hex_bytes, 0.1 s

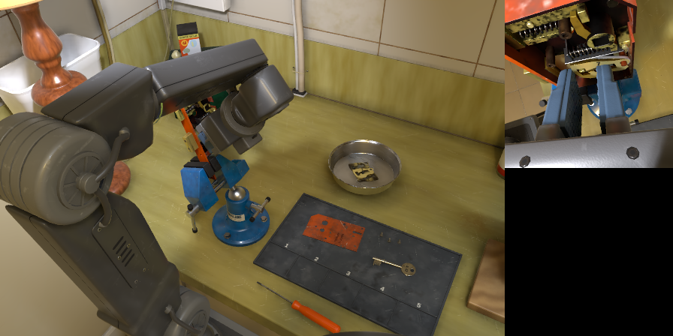R -97 478 590, -51 74 44, 68 3 73, 17. Camera 700, -5 68 73, 100 7 0

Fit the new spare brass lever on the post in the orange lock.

80180681C80482A7DCFF4
